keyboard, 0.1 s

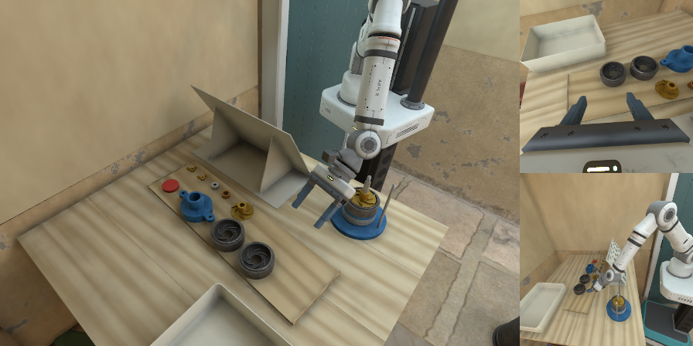R 121 642 550, -61 65 -45, -60 0 80, 73. Base. Camera 778, 0 67 74, 100 0 0

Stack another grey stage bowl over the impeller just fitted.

> a18 f10 s9 z32
